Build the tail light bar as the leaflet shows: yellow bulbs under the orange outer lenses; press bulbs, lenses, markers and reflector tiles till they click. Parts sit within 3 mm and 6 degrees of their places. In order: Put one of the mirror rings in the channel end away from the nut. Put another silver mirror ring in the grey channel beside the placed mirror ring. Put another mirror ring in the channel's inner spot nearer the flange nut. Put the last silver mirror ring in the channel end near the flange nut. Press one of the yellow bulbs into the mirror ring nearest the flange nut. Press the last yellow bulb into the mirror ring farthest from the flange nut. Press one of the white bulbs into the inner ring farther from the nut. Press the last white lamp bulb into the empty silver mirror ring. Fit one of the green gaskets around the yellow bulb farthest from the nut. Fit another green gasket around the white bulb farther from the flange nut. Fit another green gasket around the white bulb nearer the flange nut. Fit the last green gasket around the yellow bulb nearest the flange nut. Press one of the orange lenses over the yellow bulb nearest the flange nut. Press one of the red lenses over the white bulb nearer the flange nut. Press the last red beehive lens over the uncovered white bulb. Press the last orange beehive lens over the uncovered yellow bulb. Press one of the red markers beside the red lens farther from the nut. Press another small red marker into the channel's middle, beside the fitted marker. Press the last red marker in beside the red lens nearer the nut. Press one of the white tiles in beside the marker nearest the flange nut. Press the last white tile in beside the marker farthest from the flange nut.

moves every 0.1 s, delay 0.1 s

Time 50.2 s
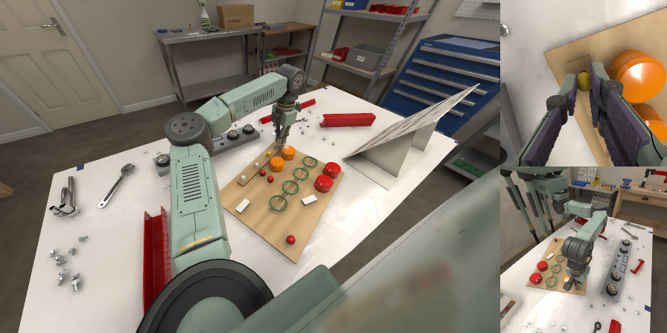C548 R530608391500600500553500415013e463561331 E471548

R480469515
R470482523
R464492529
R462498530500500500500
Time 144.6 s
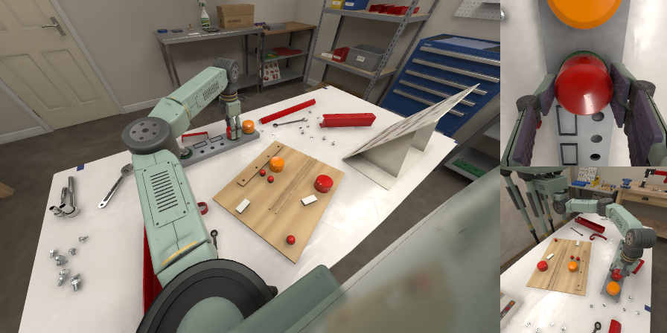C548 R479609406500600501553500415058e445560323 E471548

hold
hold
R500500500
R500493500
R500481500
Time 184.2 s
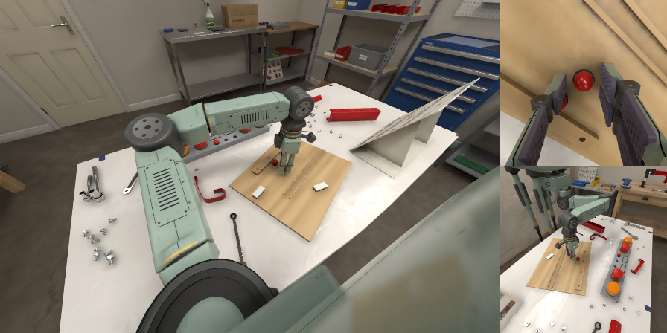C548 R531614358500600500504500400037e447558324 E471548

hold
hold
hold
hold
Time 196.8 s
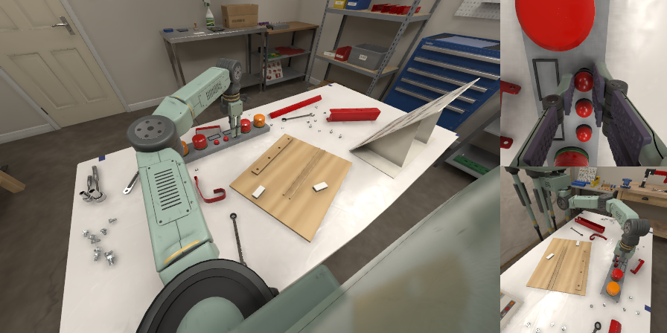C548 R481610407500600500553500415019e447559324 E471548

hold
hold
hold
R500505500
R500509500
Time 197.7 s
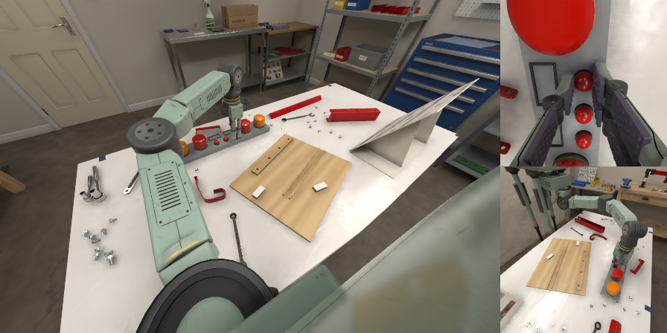C548 R481612407500600501553501415019e446561324 E471548

R499503500
R499498500
R500497500
hold
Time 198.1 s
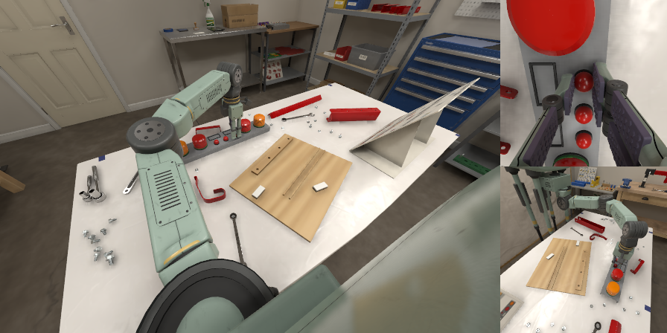C548 R481612407500600500553500415019e446560323 E471548

hold
R500497500500500500517
hold
hold
hold
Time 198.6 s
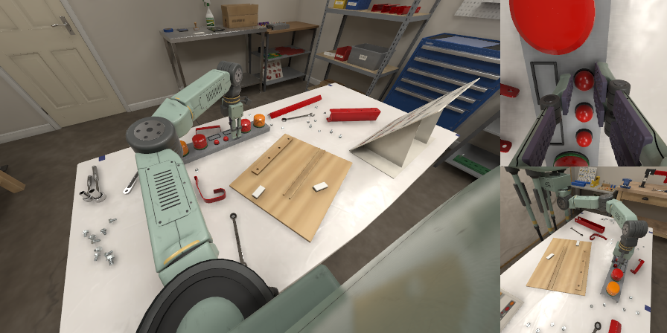C548 R481611407500600501553501415026e446560324 E471548

hold
hold
R500493500
R499482500
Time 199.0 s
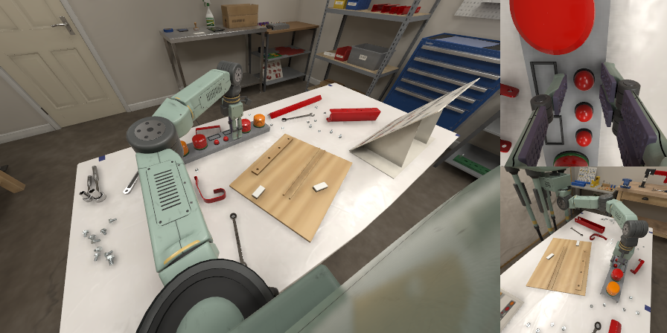C548 R481611407500600500553500415037e447560324 E471548

R506474495
R518473485
R529481475500501500500
R537491468500502500500
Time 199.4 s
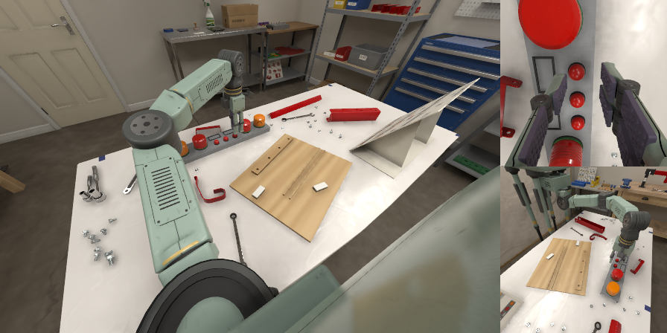C548 R484602404500600500553501415037e447555323 E471548

R540498465499502500500
R542500464499502499500
R542500464499502499500e500500500
R541500464499503500500e504500502
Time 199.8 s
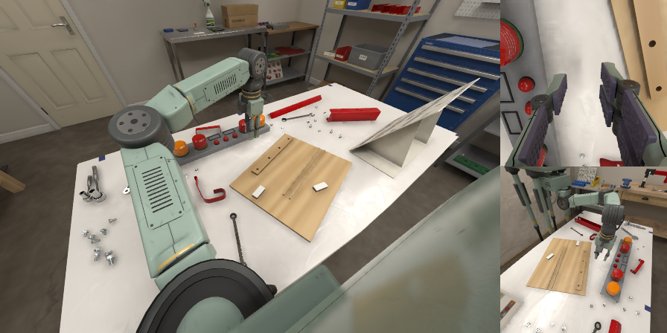C548 R502599389500600501550501414037e444552320 E471548

R542501464499503500500
R543501464499502499500
R543500463499503499500
R541500465500503500500
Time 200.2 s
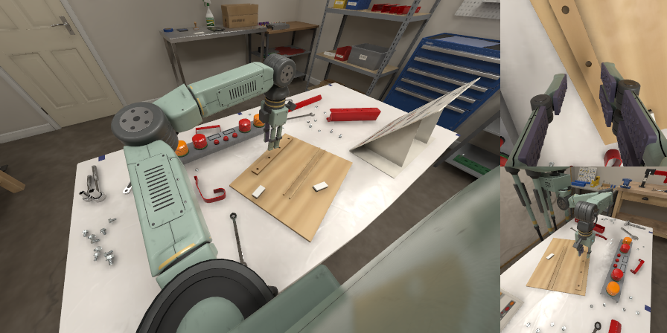C548 R520599373500600500547500412037e447550321 E471548

R543500464500503500500
R542500464
R541500464499502499500
R541500464499503499500
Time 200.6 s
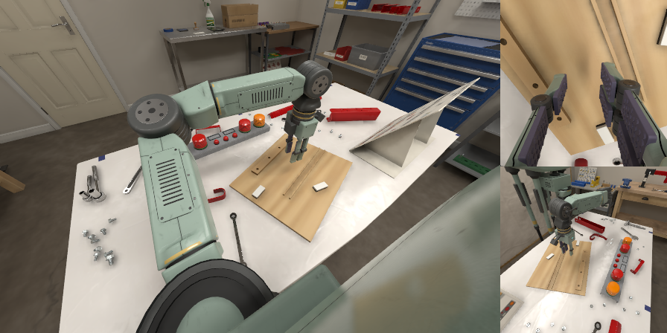C548 R539599357499600501543501410037e455548324 E471548

R540500466
R536502470500502500500
R527505477
R519508483
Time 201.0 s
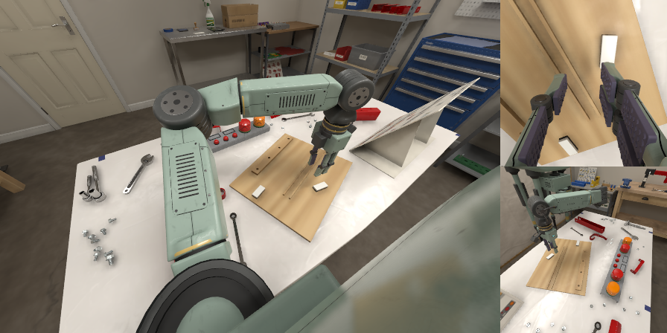C548 R556600343500600501540501408037e467545328 E471548

R512508490
hold
hold
hold
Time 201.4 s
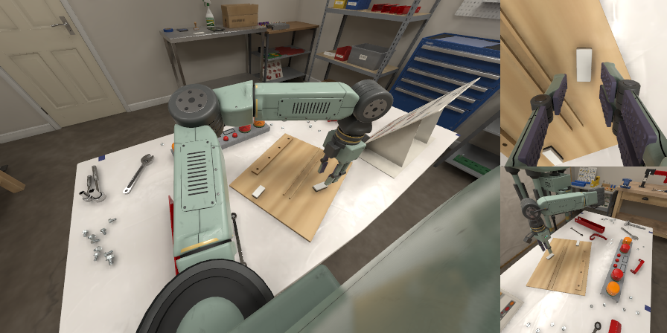C548 R562602338500600500540501408037e472545329 E471548

R500500500
R500502500500501500497
R500512500
R500522500
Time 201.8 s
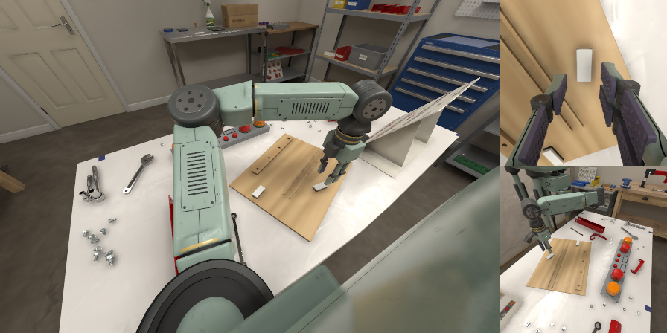C548 R561603338500600500539500408036e472546329 E471548

R500526500
R500524499
R500519499
R500513500
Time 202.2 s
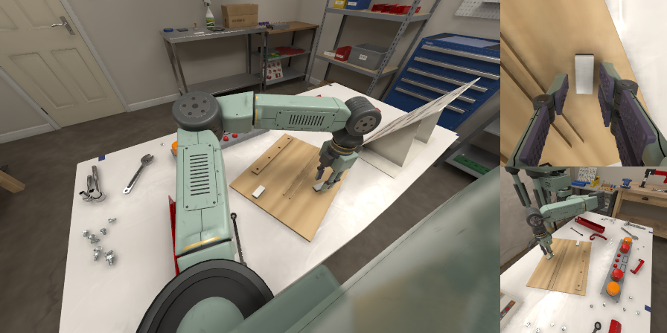C548 R562613338500600500539500408034e472550331 E471548

R500507500
hold
hold
R500500500500500500466
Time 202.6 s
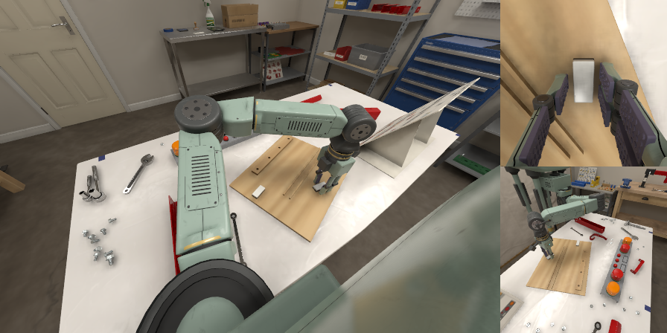C548 R561616338500600500539500408034e472552331 E471548

hold
hold
hold
hold
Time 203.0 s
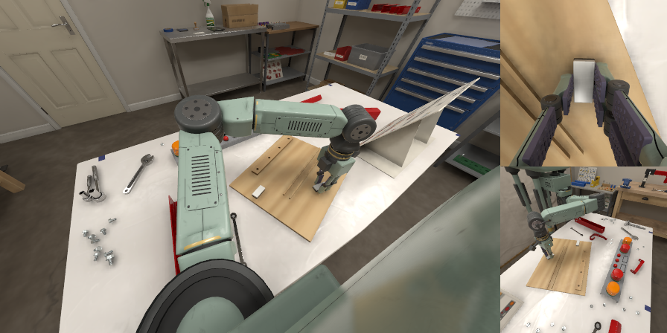C548 R562616338500600500539500408022e472552331 E471548

hold
hold
hold
R500498500
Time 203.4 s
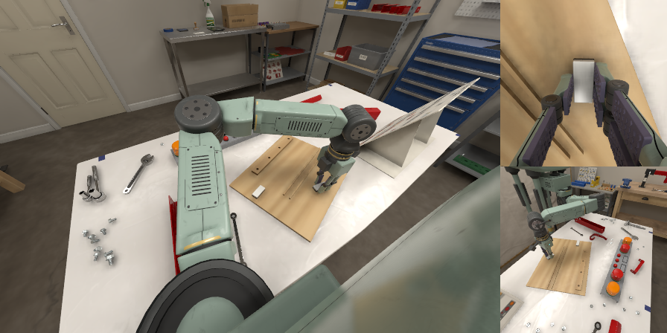C548 R562616338500600500539500408021e472552331 E471548

R499487500
R498475502e498493498
R494464506500499500500
R488460511
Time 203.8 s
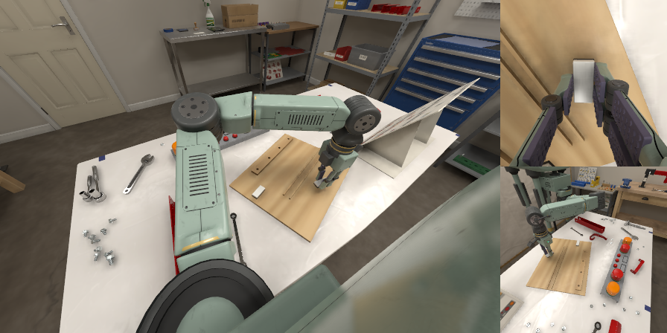C548 R561609338500600500539500408021e471550331 E471548

R476471521499499500500
R466486530499498500500
R460496536
R460499535500498501500
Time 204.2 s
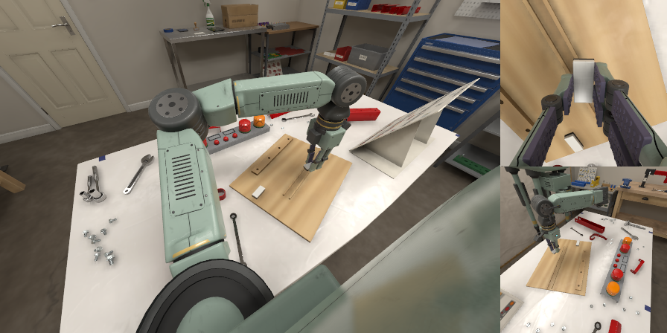C548 R549598349501600499541499409021e463546327 E471548

R459500536501498501500
R459501536501498500500
R460501536500498500500
R460500535500498501500
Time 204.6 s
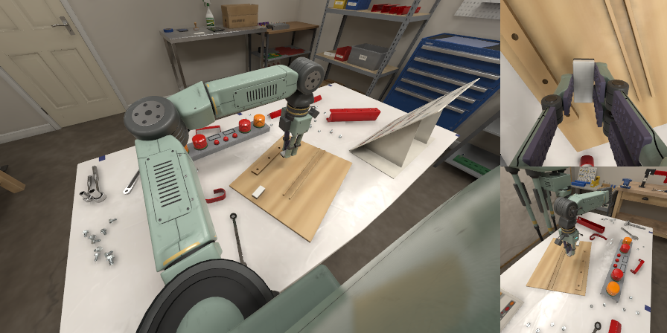C548 R531598365501600500544499410021e452549323 E471548

R460500535501497501500
R459500536501497500500
R460500536500498500500
R459500536501498501500
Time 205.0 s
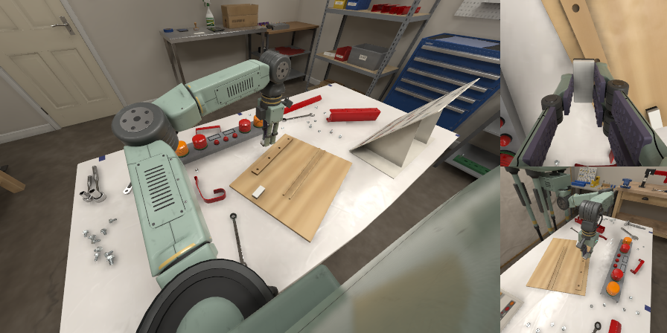C548 R513598380500600499547499412021e447551321 E471548

R459500536501498501500
R459500537501498500500
R461501536501498500500
R461501535501498501500
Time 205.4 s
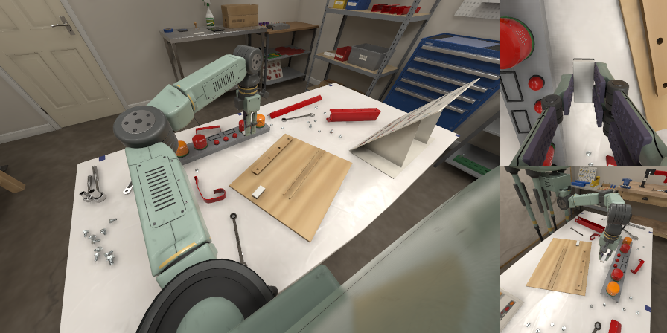C548 R495598396501600499550499413021e446553321 E471548

R460501536501498501500
R462502535501498500500
R468509529
R477517522501499501500
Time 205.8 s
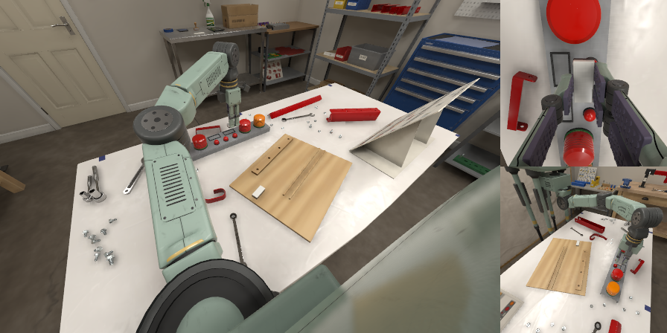C548 R477599411501600499553499415021e452555325 E471548

R489521512
R498521505
R501512501
hold
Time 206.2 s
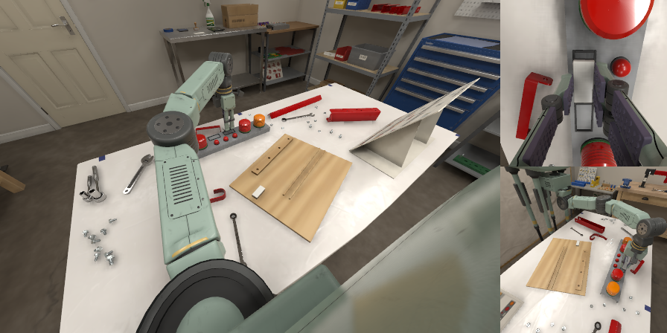C548 R473608415500600500553500415021e455559328 E471548

hold
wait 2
R501504500
R501508500
R500509500
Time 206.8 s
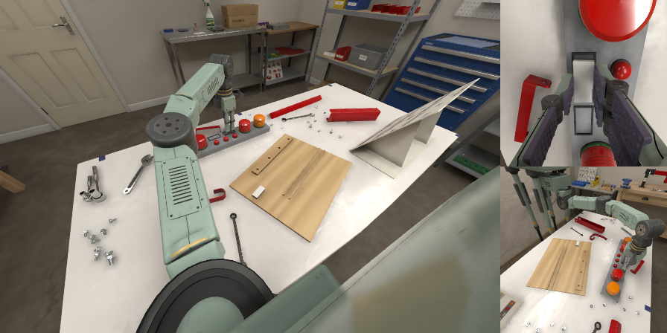C548 R473609415500600500553500415021e455560328 E471548

R500506500
R500505500
R500506500
hold
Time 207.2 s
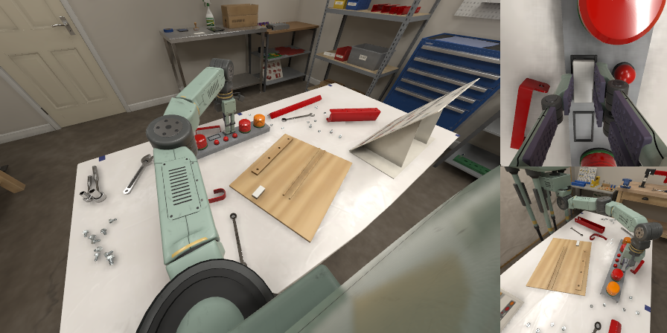C548 R473612415500600500553500415021e454561328 E471548

R500504500
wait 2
R500502500
R501501500
R500501501
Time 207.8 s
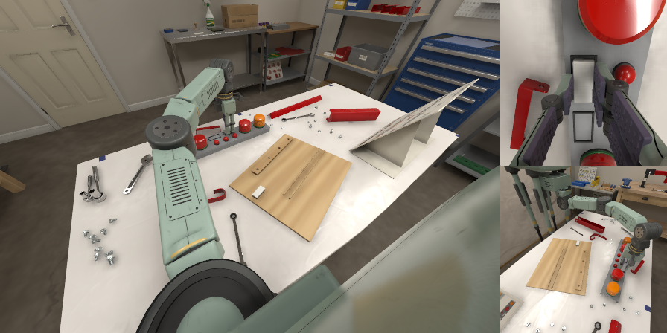C548 R473612415500600501553500415021e454561328 E471548

hold
R499502500
hold
R500502499
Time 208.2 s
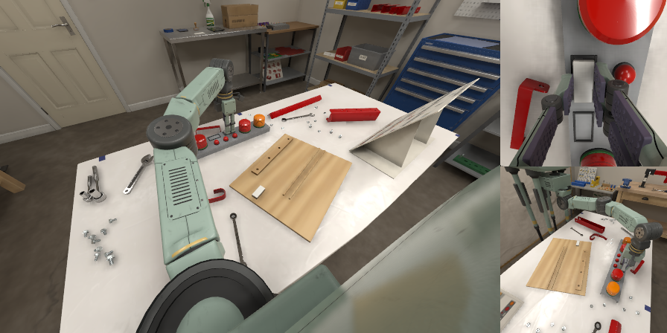C548 R473612415500600500553500415021e454561328 E471548

hold
R500503500
R500502501
hold
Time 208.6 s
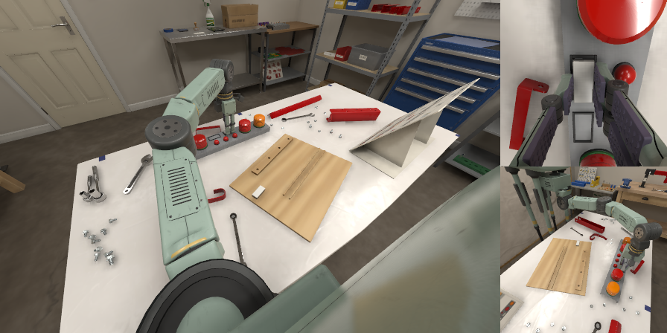C548 R473612415500600500553500415021e454561328 E471548

hold
R500508500
R500513500
R500514500
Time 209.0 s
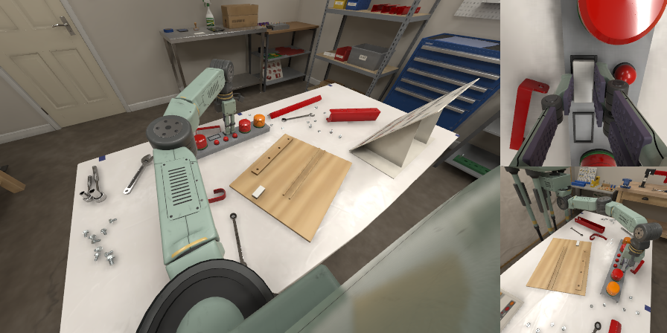C548 R473612416500600500553501415021e454562328 E471548

hold
hold
R500512500
R500506500
R500499500
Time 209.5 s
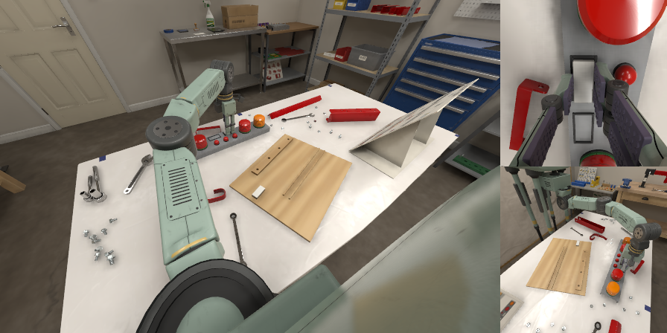C548 R473612416500600501553501415021e454562328 E471548

R500498500
hold
hold
R500498500500500500510
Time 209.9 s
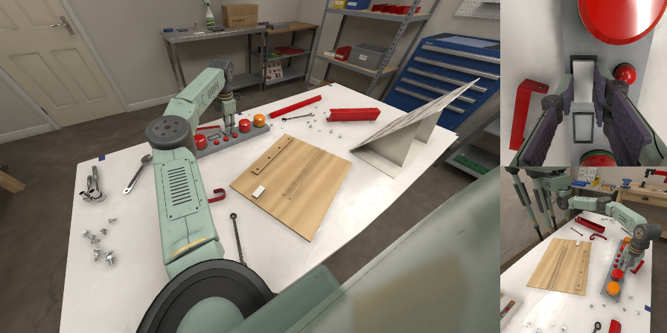C548 R473612415500600500553500415021e454561327 E471548

hold
R500498500
hold
R500494500
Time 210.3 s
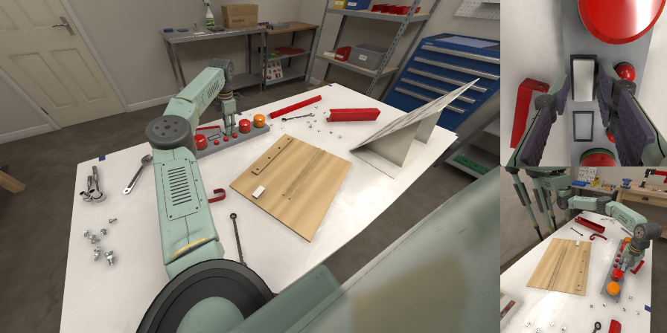C548 R473612415500600500553500415031e454561327 E471548

R500482500
R503474493500499500500
R508473481500498500500
R513479468500497500500
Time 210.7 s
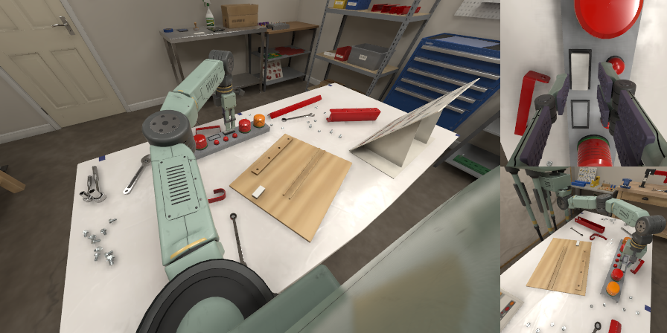C548 R474604413500600500554500416031e454558327 E471548

R516490457499496500500
R518498452499495499500
R519500450499494499500
R520500450499494499500e474499479
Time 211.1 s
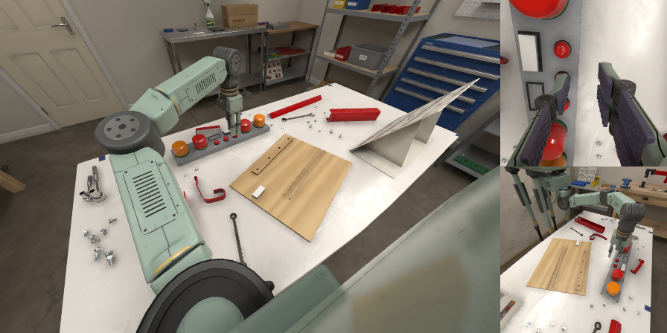C548 R482600394500600501559501420031e440553317 E471548

R520500450499494500500
R519500450499493500500
R519500451499493499500
R520500451498494499500
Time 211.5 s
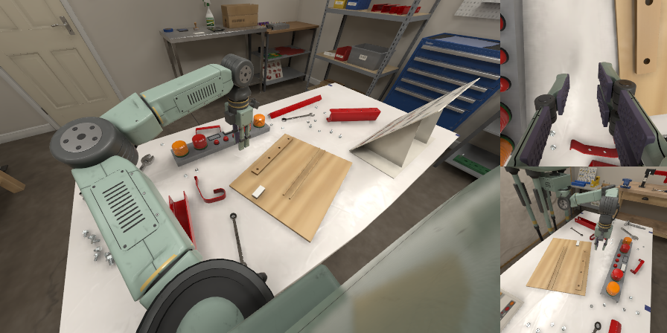C548 R490599373499600502567502426031e429551308 E471548

R520500450498494499500
R520501449499493499500
R520501449499493500500
R519501453499494500500
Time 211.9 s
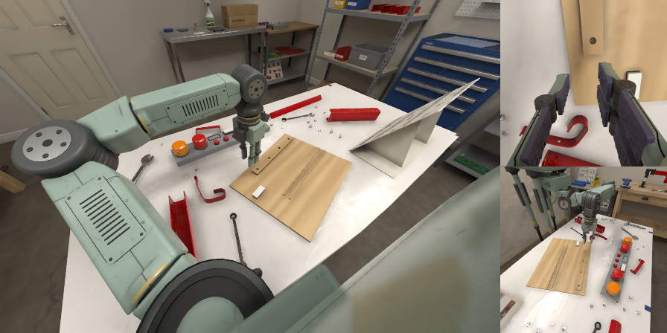C548 R499600351500600501574501433031e424548301 E471548

R517501459499496499500
R513505467499497499500
R509509477
R506508487499498499500
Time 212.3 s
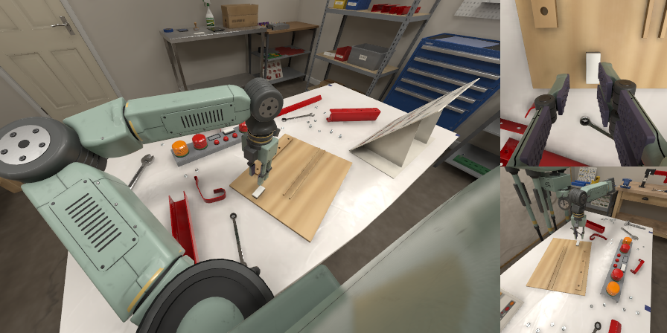C548 R505601334499600501578501437031e423544297 E471548

R502504495
R500501499499500500500
hold
hold
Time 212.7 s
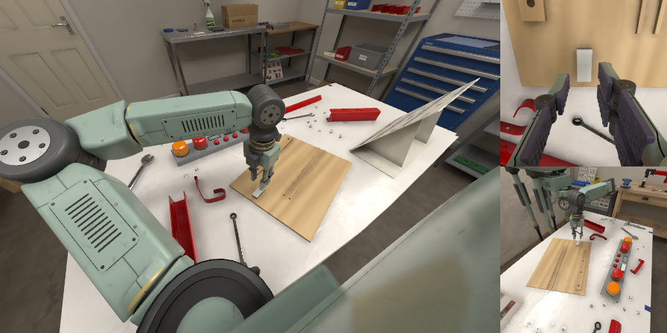C548 R506603332500600500578500438031e423544297 E471548

R500511500500500500503
R500522499e498512504
R501526499
R501524500
